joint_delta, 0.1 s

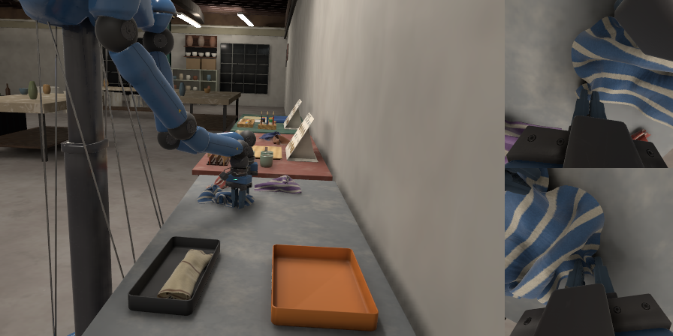R joints -54 35 41 0 -75 -10, 395 215 814, 0 0 -100, 89 -45 0, 21. L joints 22 0 94 0 -94 -106, 415 348 834, 0 0 -100, -100 -10 0, 6. Torso joints 768. Base. Camera 523 -1439 1342, -4 97 -22, 100 5 4

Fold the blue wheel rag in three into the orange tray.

R498498502500501502497 L500500500500500500499 B500500500
